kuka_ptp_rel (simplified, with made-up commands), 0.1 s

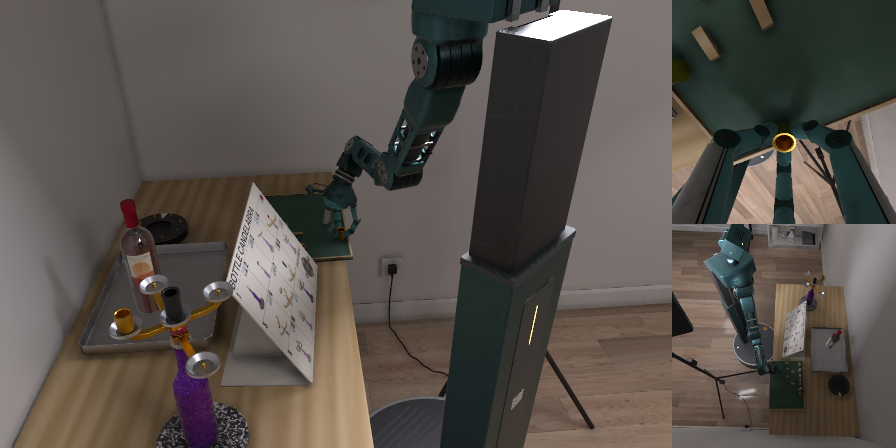R joints 25 24 61 38 -99 71, 473 -109 35, 0 0 -100, -8 -100 0, 19, tips 0 -17 153, 15 9 153, -17 10 153. Torso joints 729. Base. Camera -511 856 901, 61 -59 -52, -70 -71 -2

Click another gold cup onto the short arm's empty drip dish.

GRIP(3.7)
SET_thumb({thumb_x 0.0, thumb_y 1.5, thumb_z -1.2})
SET_index({index_x -1.1, index_y -0.4, index_z -1.6})
SET_middle({middle_x 1.1, middle_y -0.8, middle_z -1.5})
